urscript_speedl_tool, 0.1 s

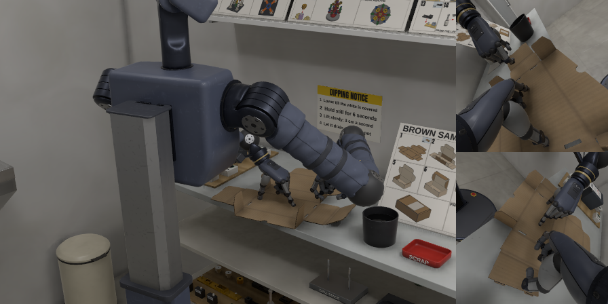R 287 826 1705, 20 97 -14, -79 24 56, 25, tips 16 21 105, 16 79 107, 6 44 74, -10 41 66, -21 39 60. L 121 866 1810, 0 100 1, -87 0 49, 74, tips 15 13 122, 15 -108 123, 6 -44 75, -10 -40 66, -22 -39 60. Base. Camera 878, -2 36 93, 100 4 0

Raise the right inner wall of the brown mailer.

speedl(in_tool([-0.010, -0.104, 0.101, -0.97, -0.01, -0.01]), a=5) # right
rq_move(178) # right
set_thumb([0.000, -0.021, 0.014]) # right
set_index([0.000, 0.000, 0.000]) # right
set_middle([0.000, 0.000, 0.000]) # right
set_ring([0.000, 0.000, 0.000]) # right
set_little([0.000, 0.000, 0.000]) # right
speedl(in_tool([0.000, 0.000, 0.000, 0.00, 0.00, 0.00]), a=5) # left
rq_move(97) # left
set_thumb([-0.004, 0.011, -0.002]) # left
set_index([0.000, 0.000, 0.000]) # left
set_middle([0.000, 0.000, 0.000]) # left
set_ring([0.000, 0.000, 0.000]) # left
set_little([0.000, 0.000, 0.000]) # left
set_base([0.000, 0.000, 0.00])
